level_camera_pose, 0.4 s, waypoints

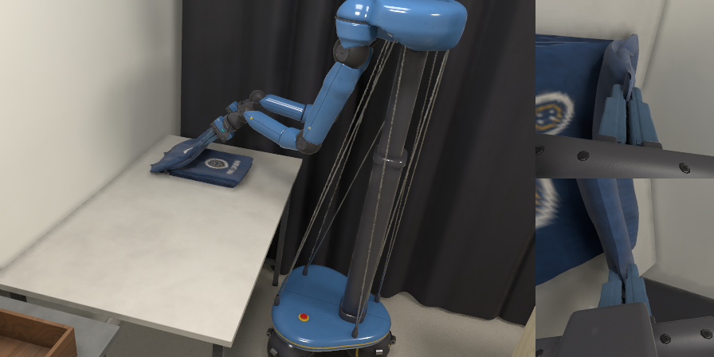R -143 757 2016, -72 67 15, -66 -74 14, 7. L -189 758 1799, -72 67 15, -66 -74 14, 7. Base. Camera 945, 5 45 89, 99 -10 0
R464689754428567515434426514007 L453689700428567515434426514007 B500500500

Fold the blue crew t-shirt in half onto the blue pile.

R473697752429568515433427514005 L461697698429569515433427514006
